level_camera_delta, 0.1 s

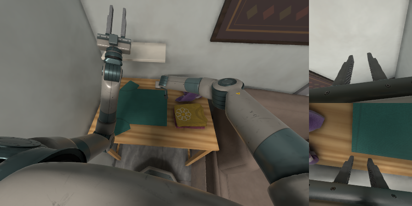R 76 710 655, 4 82 57, -100 0 7, 40. L -153 180 600, 9 -56 82, -98 -19 -3, 40. Base. Head 14 54. Camera 762, 0 81 58, 100 0 0

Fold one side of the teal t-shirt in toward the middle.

R500500500 L494562498485500499500 B500500500 E501500
